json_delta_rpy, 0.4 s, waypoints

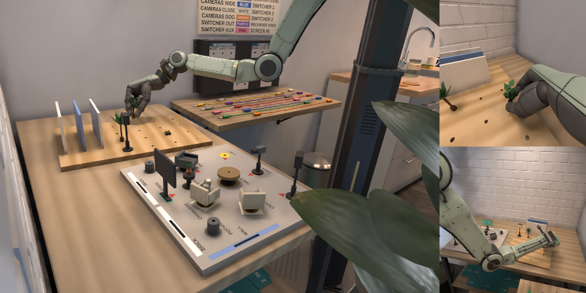R 686 206 62, -3 57 -82, 100 6 0, 0, tips 19 42 149, 22 69 150, 8 53 82, -13 48 73. Base. Camera 60 1111 397, 27 -88 -40, -95 -32 5

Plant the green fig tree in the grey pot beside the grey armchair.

{"arm": {"position": {"x": -34.5, "y": 42.9, "z": 63.6}, "rotation": {"roll": -0.1, "pitch": -0.1, "yaw": 1.0}, "thumb": {"thumb_x": 2.1, "thumb_y": 11.4, "thumb_z": -3.5}, "index": {"index_x": 1.8, "index_y": -11.3, "index_z": -3.8}, "middle": {"middle_x": 0.0, "middle_y": 0.0, "middle_z": -4.2}, "ring": {"ring_x": 0.0, "ring_y": 1.8, "ring_z": -4.4}}, "base": {"forward": -0.1, "left": 0.0, "turn_left": 0.0}}
